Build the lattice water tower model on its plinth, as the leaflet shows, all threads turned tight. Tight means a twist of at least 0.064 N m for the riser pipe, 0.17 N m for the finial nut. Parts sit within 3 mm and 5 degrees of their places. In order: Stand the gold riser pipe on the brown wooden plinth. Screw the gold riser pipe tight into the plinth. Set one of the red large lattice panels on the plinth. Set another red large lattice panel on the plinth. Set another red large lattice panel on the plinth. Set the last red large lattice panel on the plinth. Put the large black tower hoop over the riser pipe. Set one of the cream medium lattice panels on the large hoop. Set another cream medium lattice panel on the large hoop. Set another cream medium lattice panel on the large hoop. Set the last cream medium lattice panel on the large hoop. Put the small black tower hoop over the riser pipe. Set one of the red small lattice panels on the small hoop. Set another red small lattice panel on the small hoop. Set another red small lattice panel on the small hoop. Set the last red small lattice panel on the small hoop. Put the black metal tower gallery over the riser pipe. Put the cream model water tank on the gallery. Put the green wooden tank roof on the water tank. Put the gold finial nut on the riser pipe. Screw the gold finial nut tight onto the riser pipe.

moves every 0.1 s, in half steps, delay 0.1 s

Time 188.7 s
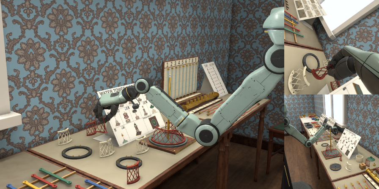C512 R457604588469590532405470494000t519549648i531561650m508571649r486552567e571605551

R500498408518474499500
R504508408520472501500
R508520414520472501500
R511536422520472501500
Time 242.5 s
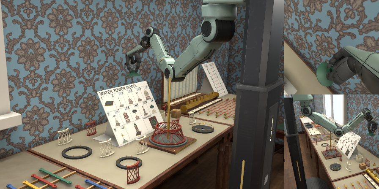C512 R489564729501600502409500542016t519536648i531570650m508572650r487552567e547558657

R448416453515504494500
R445420448518504494500
R443424446521504493500
R442428441522504492500
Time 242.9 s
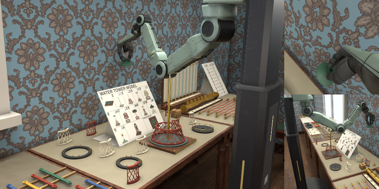C512 R476543717506599515411498545016t519536648i531570650m508572650r487552567e535553655

R440432437523506490500
R437438431526506490500
R435444427528506491500
R436454420526506493500
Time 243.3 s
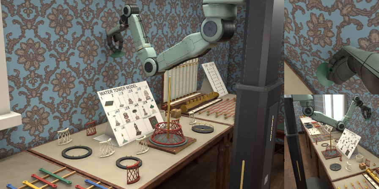C512 R462528704513593533412495548016t519536648i531570650m508572650r487552567e519548645

R437462416526506493500
R438472414528508494500
R438484411525508497500
R440500408520508498500
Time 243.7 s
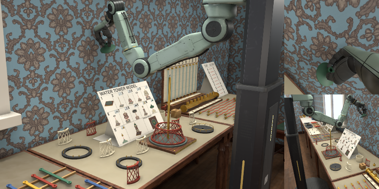C512 R450521688518586548415490551016t519536648i531570650m508572650r487552567e505547627

R444514406517508498500
R450528409514508501500
R456540411510508503500
R462554416503506505500
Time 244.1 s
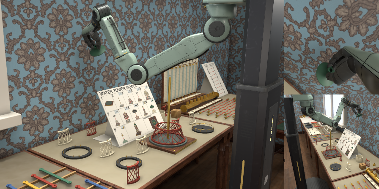C512 R437524666522578558419482555016t519536648i531570650m508572650r487552567e499552607

R469562421499506507500
R475570426497506507500
R480578430492506509500
R485582436490506510500
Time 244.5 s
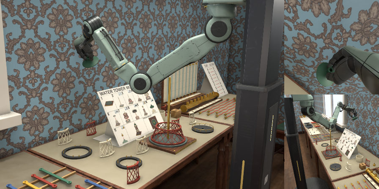C512 R430539648521580557423478559016t519536648i531570650m508572650r487552567e501560594

R488586442487506510500
R492590450484506510500
R495592452482506509500
R497592456482504509500
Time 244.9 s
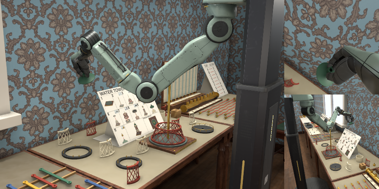C512 R427559635517587547427478565016t519536648i531570650m508572650r487552567e508568587

R500594459481504511500
R502596463481506511500
R502598466481506511500
R504600470480504509500
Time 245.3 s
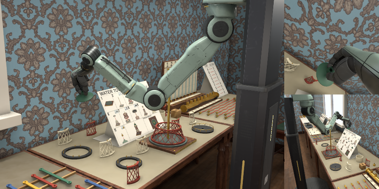C512 R427581626511593534432482571016t519536648i531570650m508572650r487552567e516576584

R505602471480504509500
R507602475480504509500
R508602478480504509500
R507602482480504509500
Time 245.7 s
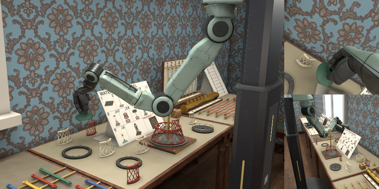C512 R428604619506598519435489575016t519536648i531570650m508572650r487552567e525584584

R507598485480504509500
R508588491482502509500
R507574495487502507500
R503556497491502505500
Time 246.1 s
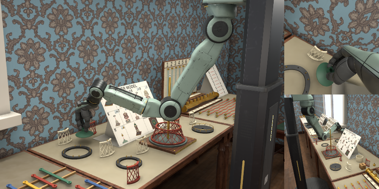C512 R429625615500600506438496578016t519536648i531570650m508572650r487552567e534589585

R500540500
R502530501499500502500
R502524501
R500512500
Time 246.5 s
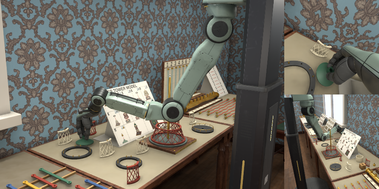C512 R429634615498600502438497579016t519536648i531570650m508572650r487552567e537590585

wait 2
Rt501508498i499496499m500496499
Rt499500500i500499500m500499500
Rt500499500i500501500m500501500
hold
Rt501500500i500501500m500501500
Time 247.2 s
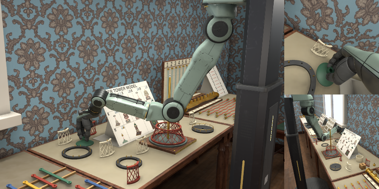C512 R429635615498600502438497579019t519534649i531572650m508573650r487552567e537590585

Rt500499500i500501500m500501500
Rt500495500i500506500m500506500r500500501
Rt500491499i500512499m500511499r500498505
Rt500490500i500513500m500512500r500499506
Rt501494500m500508500r500499506
